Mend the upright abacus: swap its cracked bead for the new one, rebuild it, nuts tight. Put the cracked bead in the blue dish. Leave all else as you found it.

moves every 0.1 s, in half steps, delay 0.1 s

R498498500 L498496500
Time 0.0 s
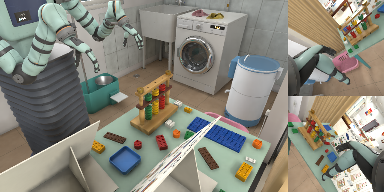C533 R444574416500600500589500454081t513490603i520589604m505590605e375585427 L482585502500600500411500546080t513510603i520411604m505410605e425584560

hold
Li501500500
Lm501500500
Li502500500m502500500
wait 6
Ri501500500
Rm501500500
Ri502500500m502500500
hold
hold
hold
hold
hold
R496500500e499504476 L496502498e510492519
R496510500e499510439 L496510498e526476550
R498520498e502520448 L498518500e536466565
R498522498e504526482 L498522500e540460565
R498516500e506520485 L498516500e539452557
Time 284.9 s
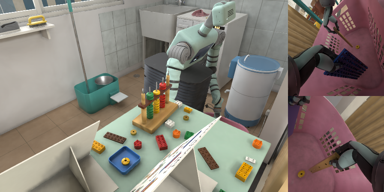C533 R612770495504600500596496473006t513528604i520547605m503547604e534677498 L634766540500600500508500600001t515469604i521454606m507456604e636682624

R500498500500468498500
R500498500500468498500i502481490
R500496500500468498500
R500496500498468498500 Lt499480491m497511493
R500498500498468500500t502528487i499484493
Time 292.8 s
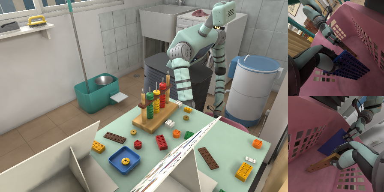C533 R609776510508599509563488577006t511529604i522546604m503549605e560671484 L628769535497600494542507591000t512468604i520455606m506455605e658679610

R502496504t505526488i497488495m501488494 L485504492496524503500i497514493
R496496498i497486494m499485492 L485504492496524503500
L487504492498522504500i496512494m499516490
R498496498i497487494m501487493 L493502493498518502500t504470485i495505498
Ri497486494m502489495 L497502494
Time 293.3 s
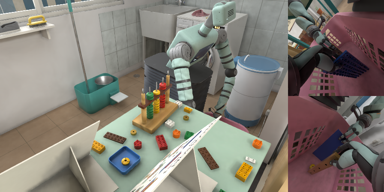C533 R609776511508599509563488577006t512529604i520548605m503547605e560671484 L625772533493599491560512579000t512469604i522456605m505456604e667671587

Rm501488494 L491502493t504474487i497510496
Ri496488495m498484491 L487504492500502500500t502478490m499514491
L489504493t501481492i497510496m499513492
L493500495t502479490m499513492
Rt504527488i496487494m500488493 Lt502480491i497508497m501510494
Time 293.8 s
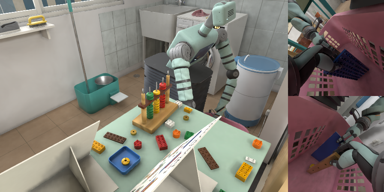C533 R609776511508599509563488576006t512529604i521547605m504547605e560671484 L623774531493599490562512577001t512468604i522455606m504456605e664671582

hold
Ri497486493m502490494 L500496502i497509497m499512493
Ri498484493m503492496 Lm496515491
hold
Ri496488495m500487493 Lt502480492i498510496m500511494
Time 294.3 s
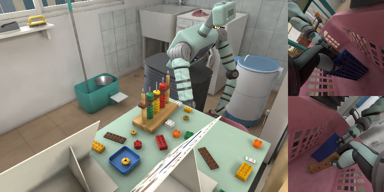C533 R609776511508599509563488576006t513529604i522547605m504548605e560671484 L623775530493599491562512577001t513468604i520454606m505455605e663671581

Rt505527487i494492496m499484491
Lm498512493
Rt507527487i495489495m501486493 L500494504t501479491i497507497m496514491
Rt505527487i496487494m498484491
Ri496486494m496483490
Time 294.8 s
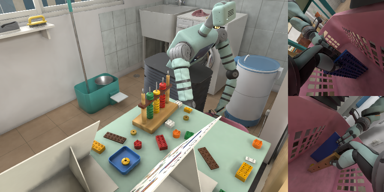C533 R609776511508599509563488576006t513529604i521547605m508548605e560671484 L623775530493599490562512577001t513469605i521456606m507456605e663671582

Li498508496m498512492
Ri497485493m499487492
Ri498483492m499489493 Lt499499500i497500499m498497501
Rt501527487m501492495 Lt499499500m497495503
Rt500527487i497484492m503496498 Lm496494503
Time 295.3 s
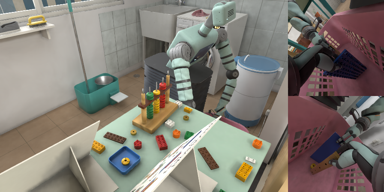C533 R609776511508599509563488576005t516528604i522547605m502545604e560671484 L623775531493599491562512577004t512470605i520453605m504454605e663671582

Ri494490495m501491495 Li497503499
Ri496489495m499487493 Li497505499m501501499
Ri499483492 Li498506499m503503499
Rt503526488i498484493m501488494
Ri496486493m503492496
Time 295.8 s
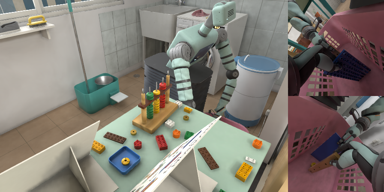C533 R609776511508599509563488576006t513528604i521547605m501546604e560671484 L623775531493599491562512577006t511472605i515454606m503452606e663671582

Rt503528487i495488494m502491495
Ri495490496m499487493
Ri498485493
Rt504527488m502489495
Rt503527487i496486493m504492496
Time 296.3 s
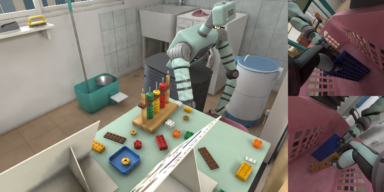C533 R609776511508599509563488576006t513528604i521547605m500546604e560671484 L623775531493599491562512577006t511472605i515454606m503453606e663671582

Ri494490496m503491496
Rm501487494
Ri494489495m500486493
Rt503526488i495486494m500485492
Ri495485492
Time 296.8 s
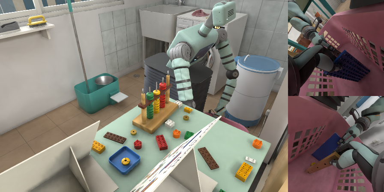C533 R609776511508599509563488576006t513529604i521548605m503548605e560671484 L623775531493599490562512577006t511472605i515454606m503453606e663671582

Ri496484492m503489494 Lt503487496i503501499m500505496
Rt502527488m504491495 Lt505478493i503498500
Rt501526488i499482491 Lt507472489i504497500m500506495
Lt506472487i503502499m501509494
Rt500526488i497483492m500489494 Lt505471484i502509497m501514492
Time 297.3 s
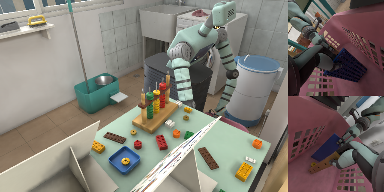C533 R609776511508599509563488576006t515529604i519548605m504546605e560671484 L623775531493599491562512577002t514465604i518448607m503452605e663671582

Ri495486494m500487493 Lt502475484i500510497m501515491
hold
Lt492503501m497507497
Rt503527487m495485491 Lt490506501m498512494
Lt487508501m499514492
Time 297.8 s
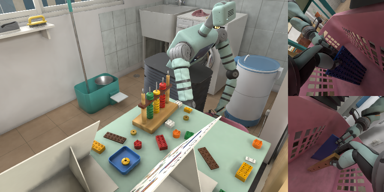C533 R609776511508599509563488577005t511528604i522545604m509548605e560671484 L623774530493599490562512577000t519462603i521447607m505453605e663671582

Rt506527487i495489494 Li499507498m500515491
Lt492497498i500503499m502513490
Lt495494498i501500500m503511492
Rt506528487i497487494
hold
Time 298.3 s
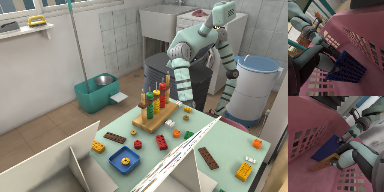C533 R609776511508599509563488576006t512528604i519546604m508547604e560671484 L623774531493599491562512578003t512473605i521454605m503461601e663671582

Lt493496498i500502499m501495502
Lt491498498i500503498m501493503
Lt491500498i500504498m502491503
Lt493501499i500504498m503496502
Rt507528487 Lt495502499m501501500
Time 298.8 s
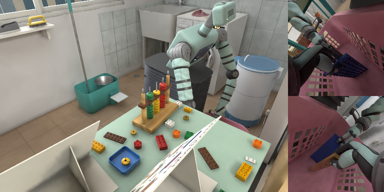C533 R609776511508599509563488576006t512528604i520546604m508547604e560671484 L623775531493599491562512577005t505472603i522456604m504454604e663671582

Lt495503499m499505498
Lt496503499m498505498
hold
Rt504525489i497488494m496488493 Lt513494502i498498503m501500502
Rt503523491i498489495m496489495 Lt514494502i498499503m501500502
